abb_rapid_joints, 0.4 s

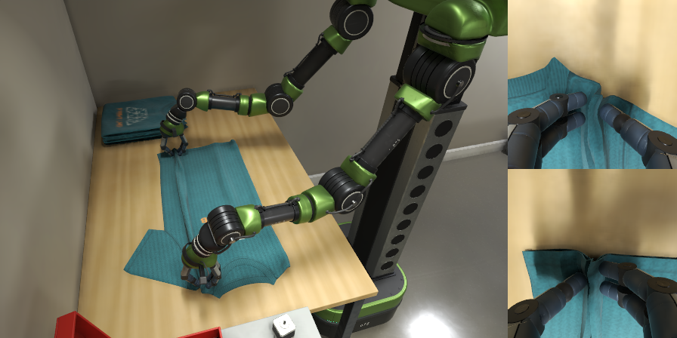R joints 11 31 68 14 -61 159, 716 -316 838, 1 0 -100, -99 -14 -1, 12, tips 0 -15 146, 12 15 146, -12 14 146. L joints 9 30 70 13 -62 161, 712 302 838, 0 0 -100, 99 -14 0, 13, tips 0 16 146, 12 -14 147, -12 -14 147. Torso joints 602. Base. Camera 742 881 1716, -22 -74 -64, -96 28 1
T_ROB_R: MoveAbsJ [10.6,31.4,67.9,13.8,-60.9,158.9], vmax, fine, tool0;
T_ROB_R: g_MoveTo 12.2;
T_ROB_R: Set_thumb [0.0,-14.5,145.7];
T_ROB_R: Set_index [11.5,15.3,146.1];
T_ROB_R: Set_middle [-11.5,14.4,146.4];
T_ROB_L: MoveAbsJ [9.3,30.5,69.5,12.7,-61.5,160.7], vmax, fine, tool0;
T_ROB_L: g_MoveTo 13.4;
T_ROB_L: Set_thumb [0.0,16.3,145.7];
T_ROB_L: Set_index [11.5,-14.2,146.6];
T_ROB_L: Set_middle [-11.5,-14.2,146.6];
Set_torso [601.9];
Set_base [0.0,0.0,0.0];

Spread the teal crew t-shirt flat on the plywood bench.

T_ROB_R: MoveAbsJ [10.7,30.7,68.6,13.7,-61.2,158.8], vmax, fine, tool0;
T_ROB_R: g_MoveTo 0.0;
T_ROB_R: Set_thumb [0.0,-6.7,145.8];
T_ROB_R: Set_index [11.5,9.1,146.7];
T_ROB_R: Set_middle [-11.5,6.9,146.5];
T_ROB_L: MoveAbsJ [9.4,29.9,69.9,12.6,-61.8,160.6], vmax, fine, tool0;
T_ROB_L: g_MoveTo 4.5;
T_ROB_L: Set_thumb [0.0,13.8,145.8];
T_ROB_L: Set_index [11.5,-7.3,146.5];
T_ROB_L: Set_middle [-11.5,-7.4,146.5];
Set_base [0.0,0.1,0.0];
